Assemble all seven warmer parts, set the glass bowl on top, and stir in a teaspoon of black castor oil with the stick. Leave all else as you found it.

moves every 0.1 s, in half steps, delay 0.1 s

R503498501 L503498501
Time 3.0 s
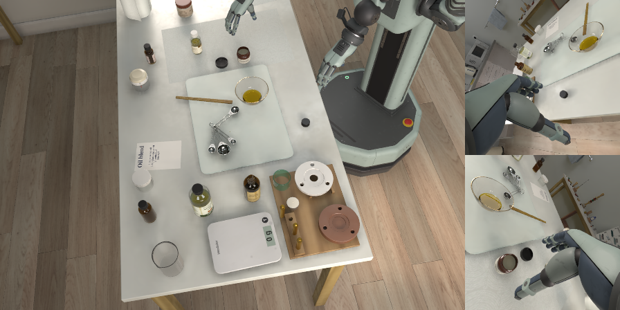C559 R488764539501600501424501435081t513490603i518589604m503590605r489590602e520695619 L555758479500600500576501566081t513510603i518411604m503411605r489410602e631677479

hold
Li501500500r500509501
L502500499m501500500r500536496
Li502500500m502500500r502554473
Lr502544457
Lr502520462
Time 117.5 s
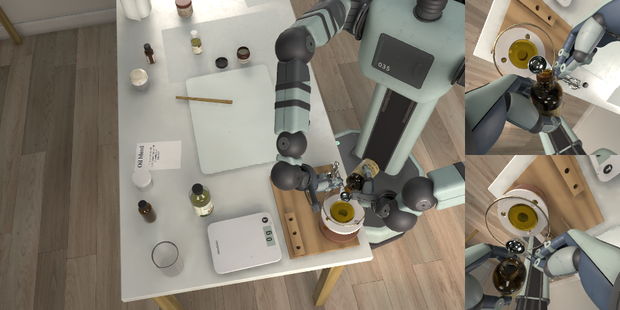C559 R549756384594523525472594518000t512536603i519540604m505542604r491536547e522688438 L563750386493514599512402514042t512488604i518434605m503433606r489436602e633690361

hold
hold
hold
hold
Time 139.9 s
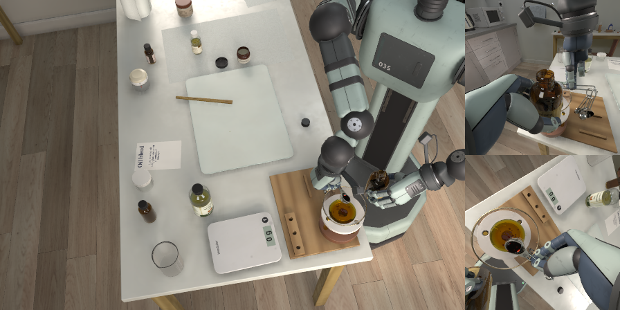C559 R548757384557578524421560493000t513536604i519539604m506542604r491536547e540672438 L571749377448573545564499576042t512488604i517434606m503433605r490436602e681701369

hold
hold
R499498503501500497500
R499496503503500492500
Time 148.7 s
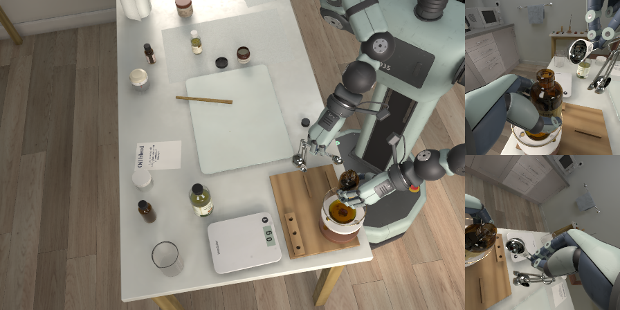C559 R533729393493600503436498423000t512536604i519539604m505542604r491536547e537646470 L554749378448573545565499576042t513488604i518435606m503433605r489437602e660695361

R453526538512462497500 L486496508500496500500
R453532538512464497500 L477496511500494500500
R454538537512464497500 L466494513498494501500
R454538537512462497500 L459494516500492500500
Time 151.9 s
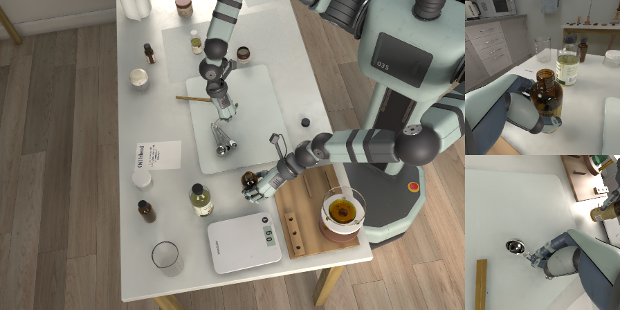C559 R472792466480593530551536422000t512536604i519539604m505542604r491536547e491683507 L492785397439573530543499590042t513488604i518435606m503433605r489437602e586712384

hold
R503500501 L503500501
hold
hold
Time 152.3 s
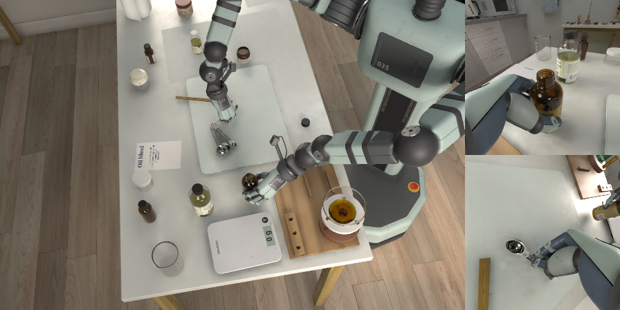C559 R472794467480593530551536422000t513535604i519539604m505542604r491536547e491684507 L492786397439573530543499590042t513488604i518435606m503433605r489437602e586712384

hold
hold
R504496500 L504496499
R506496498 L506494498
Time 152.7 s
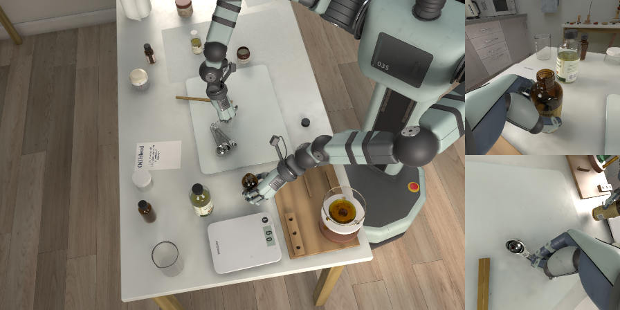C559 R472794467480593530551536422000t513535604i519539604m505542604r491536547e491684507 L492786397439573530543499590042t513488604i518435606m503433605r489437602e586712384

R506496498
hold
hold
hold
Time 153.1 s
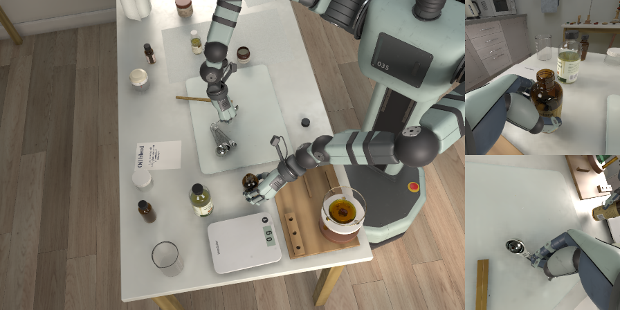C559 R472793466480593530551536422000t513535604i519539604m505542604r491536547e491684507 L492786396439573530543499590042t513488604i518435606m503433605r489437602e586712383

hold
hold
R504500500 L503500501
R504502500 L503504501
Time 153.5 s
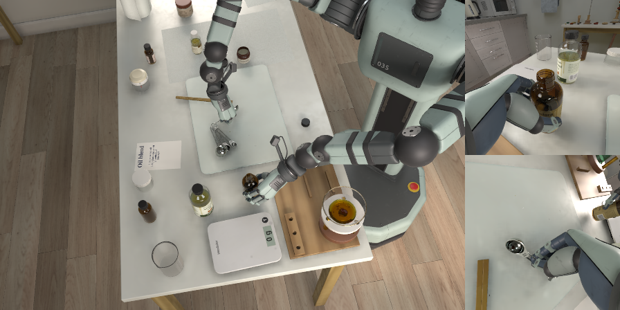C559 R472793466480593530551536422000t513535604i519539604m505542604r491536547e491684507 L492786396439573530543499590042t513488604i518435606m503433605r489437602e586712383

R503504501 L504506500
R502506499t504521490 L504506499
R502504499 L504508499
Re496510501 L503508501
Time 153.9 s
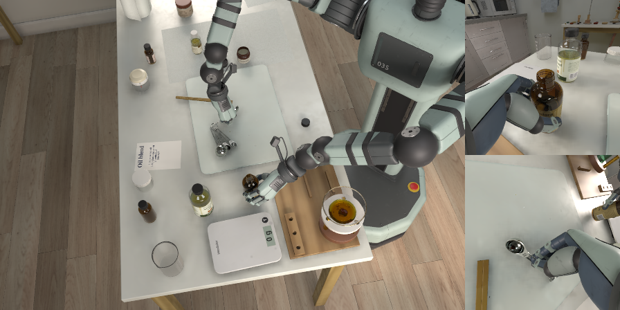C559 R472795466480593530551536422000t512535604i519539604m505542604r491536547e491685506 L492787396438573530543499590042t513488604i518435606m503433605r489437602e586713384

R503498501 L503508501
R503498501 L503496501
L504496500
hold
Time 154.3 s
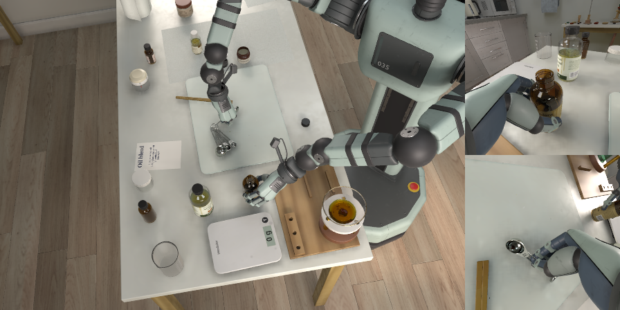C559 R472795466480593530551536422000t512536604i519539604m505542604r491536547e490686507 L492788396438573530543499590042t513489604i518435605m503433605r489437602e586714384

hold
hold
hold
hold
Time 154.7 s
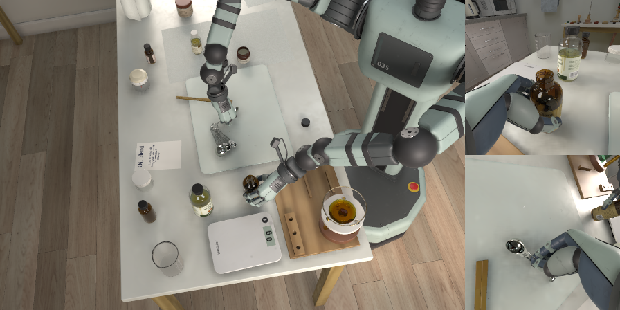C559 R472795466480593530551536422000t512535604i519539604m505542604r491536547e490686507 L492788396438573530543499590042t513489604i518435605m503433605r489437602e586714384

hold
hold
hold
hold
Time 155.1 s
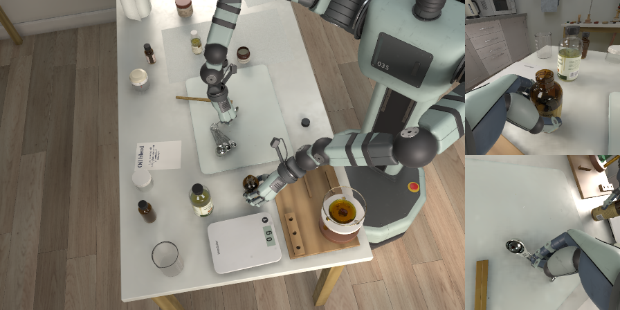C559 R472795466480593530551536422000t512536604i519539604m505542604r491536547e490686507 L492788396438573530543499590042t513489604i518435605m503433605r489437602e586714384

hold
hold
hold
hold
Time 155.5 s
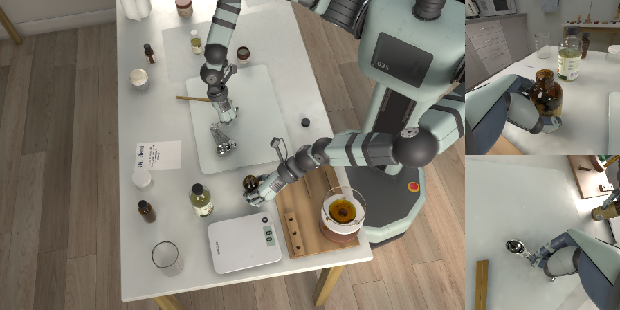C559 R472795466480593530551536422000t512535604i519539604m505542604r491536547e490686507 L492788396438573530543499590042t513489604i518435605m503433605r489437602e586714384

hold
hold
Lt501484498i500508499m500506499
L503498501t501490500i500503500m500502500r500498500
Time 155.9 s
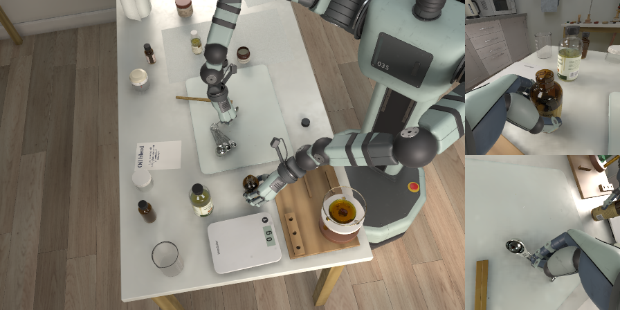C559 R472795466480593530551536422000t512536604i519539604m505542604r491536547e490686507 L492788396438573530543499590042t513489604i518435605m503433605r489437602e586714384

Lt500503501i500493501m500493500r500489500
Lt500513500i500486500m500488500r501489501
Lt500515499i500485499m500488499r500485500
Lt500512499m500491500r500489499
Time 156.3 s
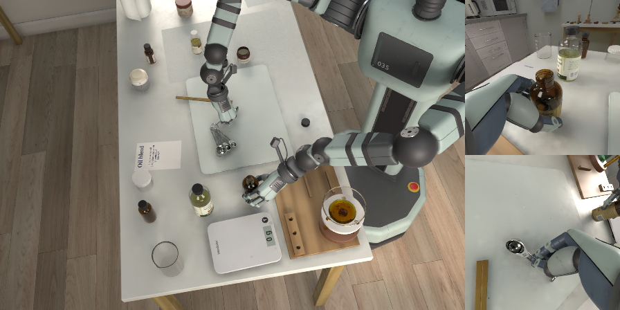C559 R472795466480593530551536422000t512536604i519539604m505542604r491536547e490686507 L492788396438573530543499590058t513495605i518425606m503425606r490427603e586714384

Lt500505500r500493499
Li500499500
hold
R504494499 L507492497
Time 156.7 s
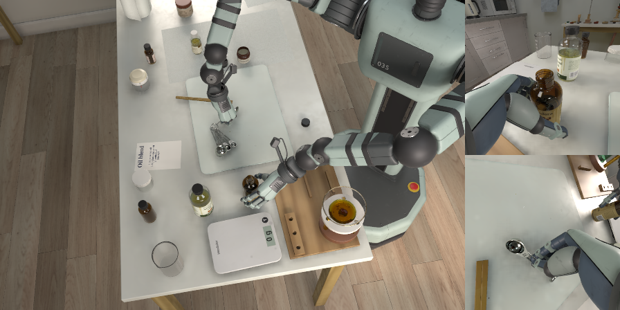C559 R472795466480593530551536422000t512535604i519539604m505542604r491536547e490686507 L492788396439573530543499590073t513503605i518418605m503418606r490418602e586714384

R504490499 L515484494
R506482498 L525470488
R507474495 L537458484
R508464493 L542446481
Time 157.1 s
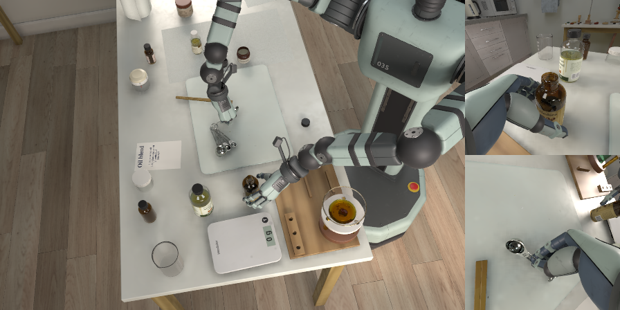C559 R472793466480593530551536422000t512536604i519539604m505542604r491536547e491684507 L495784395438573530543499590073t513503605i518418605m503418606r490418602e590709380

R509460490 L546440480
R508456488 L547436473500502500500
R511456483 L547434462501508502500
R512456480 L547436445501518502500
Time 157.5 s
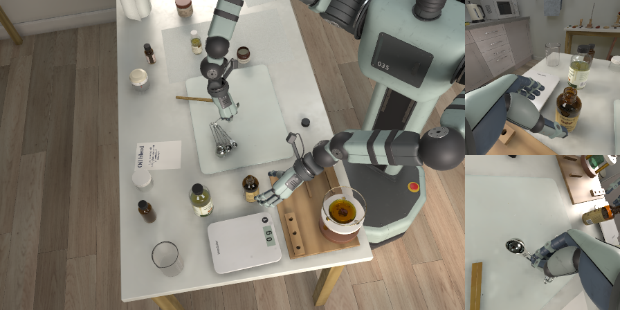C559 R473784463480593530551536422000t512536604i519539604m505542604r491536547e494678508 L505771390439573530544500590073t513503605i518418605m503418606r490418602e600698373

R512460476 L548440432503526503500e595468452
R515462473 L549440423504530505500
R515464468 L548442419502532506500
R514468469 L544444420501534504500
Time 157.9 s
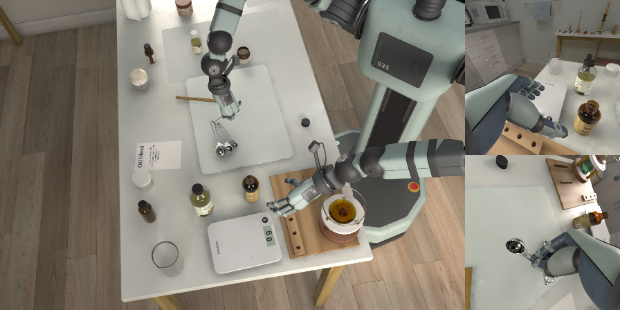C559 R476776458480593530551536422000t512536604i519539604m505542604r491536547e496674506 L514759375443571543560499580073t513503605i518418605m503418606r490418602e620691364

R513470467 L543444423501534504500
R515472466 L538450433501528504500
R516476464 L534460444503522503500
R516480464 L526472462503516501500
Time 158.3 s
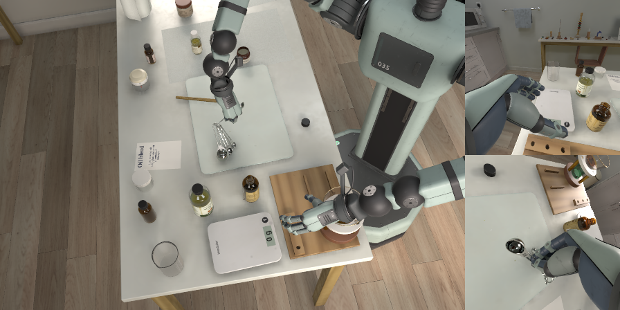C559 R478771450480593530551536422000t512536604i519539604m505542604r491536547e498671502 L523748361452569555576501565073t513503605i518418605m503418606r490418602e631690362

R516486464 L517482476501512502500
R516490464 L509492490
R515492462 L504498499
R517492461
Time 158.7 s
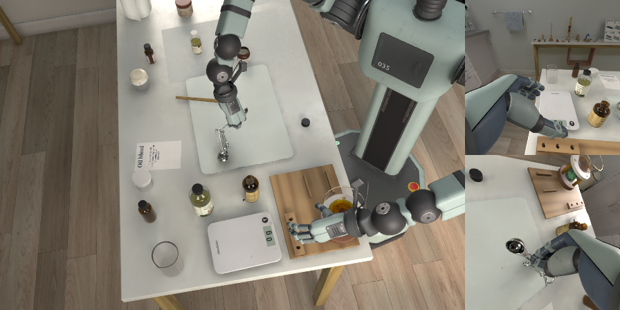C559 R481768442480593530551536422000t512536604i519539604m505542604r491536547e498670496 L526745356456568559580501560073t513503605i518418605m503418606r490418602e632690361

R517492461
R517494461
R516494464
R514494469
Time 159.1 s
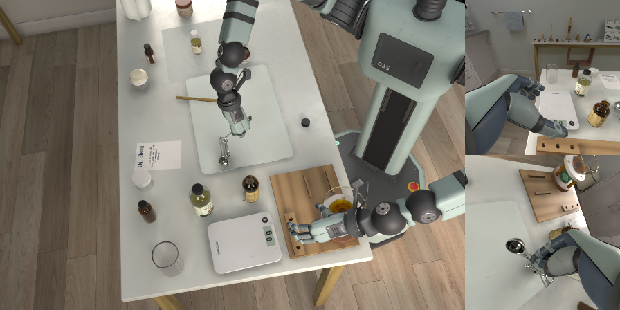C559 R484767434480593530551536422000t512536604i519539604m505542604r491536547e499669489 L526745356456568558580501560073t513503605i518418605m503418606r490418602e632690361

R512494471
R510496481
R506496489
hold
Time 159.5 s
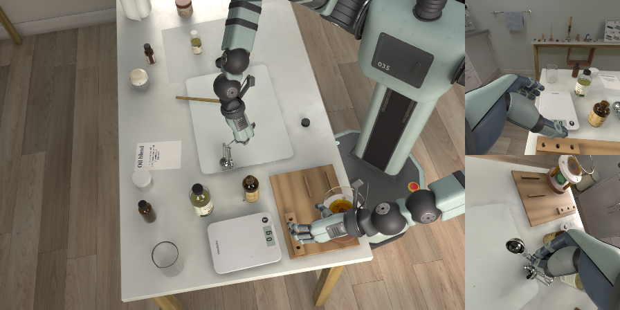C559 R486766429480593530551536422000t512536604i519539604m505542604r491536547e499669486 L526745356456568558580501560073t513503605i518418605m503418606r490418602e632690361

hold
hold
hold
hold
